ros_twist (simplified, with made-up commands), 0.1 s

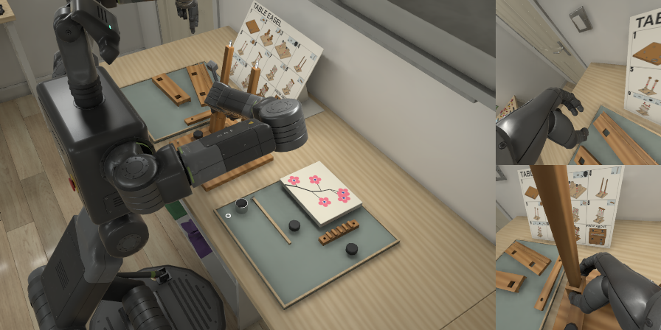R 406 165 988, -18 65 -74, 97 0 -23, 28, tips 14 25 124, 24 68 125, 6 69 125, -10 43 56, -22 42 51. L 503 521 1092, 0 0 -100, -50 -87 0, 32, tips 15 -23 124, 24 -70 125, 6 -70 125, -10 -40 66, -21 -39 59. Base. Camera -138 -875 1887, 38 61 -70, 85 -53 0

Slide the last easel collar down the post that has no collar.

right_twist: {linear: {x: 0.000, y: 0.000, z: 0.000}, angular: {x: 0.00, y: 0.00, z: 0.00}}
right_gripper: {position: 0.014}
right_thumb: {thumb_x: -0.015, thumb_y: -0.141, thumb_z: 0.041}
right_index: {index_x: 0.014, index_y: 0.069, index_z: 0.020}
right_middle: {middle_x: 0.003, middle_y: 0.070, middle_z: 0.030}
right_ring: {ring_x: 0.000, ring_y: 0.000, ring_z: 0.000}
right_little: {little_x: 0.000, little_y: 0.000, little_z: 0.000}
left_twist: {linear: {x: 0.000, y: 0.000, z: 0.000}, angular: {x: 0.00, y: 0.00, z: 0.00}}
left_gripper: {position: 0.032}
left_thumb: {thumb_x: 0.000, thumb_y: 0.000, thumb_z: 0.000}
left_index: {index_x: 0.000, index_y: 0.000, index_z: 0.000}
left_middle: {middle_x: 0.000, middle_y: 0.000, middle_z: 0.000}
left_ring: {ring_x: 0.000, ring_y: 0.000, ring_z: 0.000}
left_little: {little_x: 0.000, little_y: 0.000, little_z: 0.000}
cmd_vel: {linear: {x: 0.000, y: 0.000}, angular: {z: 0.00}}
